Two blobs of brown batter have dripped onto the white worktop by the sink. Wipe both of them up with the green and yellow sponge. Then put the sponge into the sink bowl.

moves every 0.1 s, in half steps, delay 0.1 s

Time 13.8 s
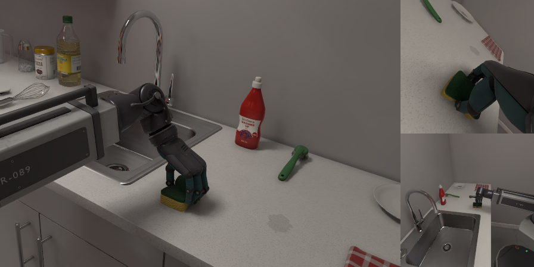C524 R502610425500600500593500464046t518513623i521575623m504573624r488569620l472569608e460563412

R510504522
R514504532
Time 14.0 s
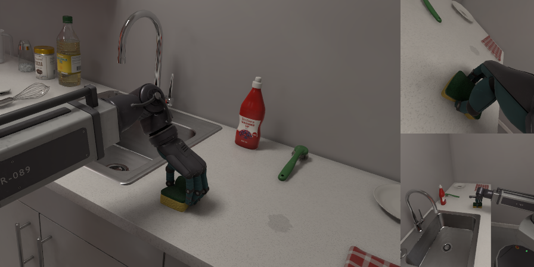C524 R503610427500600500593500464046t516513623i521575623m504573624r488569620l472569608e461564413

R516502532
R510502518
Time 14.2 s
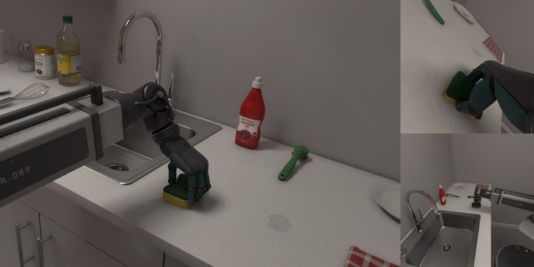C524 R504611430500600500593500464046t516513623i521575623m504573624r488569620l472569608e462564416

R502502498
R492502474
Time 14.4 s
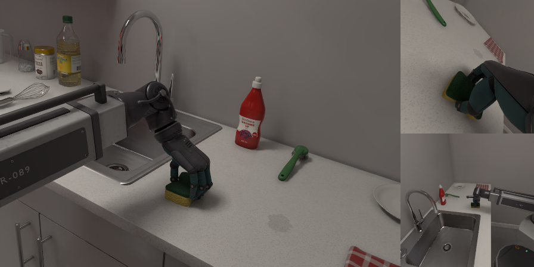C524 R505611431500600500593500464046t516513623i521575623m504573624r488569620l472569608e463563417

R488502460
R490502462
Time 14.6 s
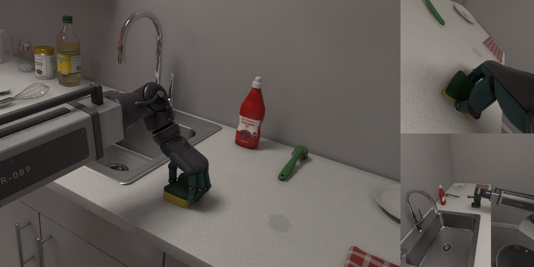C524 R503611426500600500593500464046t518513623i521575623m504573624r488569620l472569608e461564413

R494502476
R504502504
